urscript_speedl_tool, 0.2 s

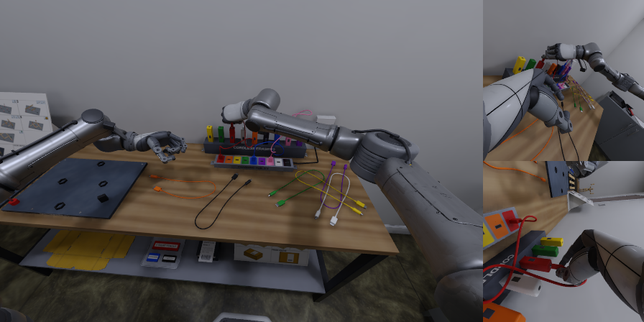R -41 392 683, -7 67 74, -100 -4 -5, 0, tips 17 40 134, 17 62 135, 7 48 68, -11 47 60. L -206 378 442, 78 35 -53, -56 0 -83, 14, tips 16 -29 122, 18 -73 123, 7 -47 80, -11 -44 71. Base. Head 4 42. Camera 558, 0 67 74, 100 0 0

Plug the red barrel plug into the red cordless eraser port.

speedl(in_tool([0.008, -0.002, 0.011, 0.00, 0.00, 0.00]), a=5) # right
rq_move(255) # right
set_thumb([0.000, 0.000, 0.000]) # right
set_index([0.000, 0.000, 0.000]) # right
set_middle([0.000, 0.000, 0.000]) # right
set_ring([0.000, 0.000, 0.000]) # right
speedl(in_tool([0.000, 0.000, 0.000, 0.00, 0.00, 0.00]), a=5) # left
rq_move(219) # left
set_thumb([0.000, 0.000, 0.000]) # left
set_index([0.000, 0.000, 0.000]) # left
set_middle([0.000, 0.000, 0.000]) # left
set_ring([0.000, 0.000, 0.000]) # left
set_base([0.000, 0.000, 0.00])
set_head([0.00, 0.00])
